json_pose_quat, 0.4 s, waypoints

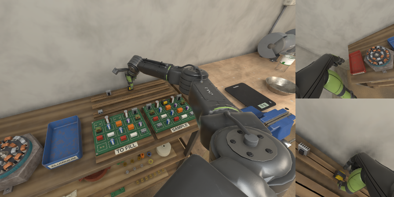R 658 -412 36, 0 0 -100, 95 -31 0, 22, tips 15 21 124, 15 72 126, 6 44 74, -10 41 66, -22 40 59. L 462 371 330, 0 0 -100, -100 0 0, 96, tips 15 12 123, 21 -106 124, 4 -106 125, -13 -107 122, -28 -104 102. Base. Head -42 43. Camera 85 -55 545, 54 -48 -69, -66 -75 0
{"right": {"position": [0.658, -0.412, 0.036], "rotation": [0.001, -0.808, -0.589, 0.002], "gripper": 0.022, "thumb": [0.015, 0.021, 0.124], "index": [0.015, 0.072, 0.126], "middle": [0.006, 0.044, 0.074], "ring": [-0.010, 0.041, 0.066], "little": [-0.022, 0.040, 0.059]}, "left": {"position": [0.462, 0.371, 0.330], "rotation": [0.001, 0.707, -0.707, 0.000], "gripper": 0.096, "thumb": [0.015, 0.012, 0.123], "index": [0.021, -0.106, 0.124], "middle": [0.004, -0.106, 0.125], "ring": [-0.013, -0.107, 0.122], "little": [-0.028, -0.104, 0.102]}, "base": [0.000, 0.000, 0.000], "head": [-0.725, 0.756]}

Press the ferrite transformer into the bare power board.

{"right": {"position": [0.658, -0.412, 0.025], "rotation": [-0.002, -0.811, -0.585, 0.001], "gripper": 0.012, "thumb": [0.015, 0.027, 0.125], "index": [0.015, 0.063, 0.126], "ring": [-0.010, 0.040, 0.065], "little": [-0.021, 0.040, 0.058]}, "left": {"position": [0.462, 0.372, 0.329]}, "base": [-0.001, 0.000, 0.000]}
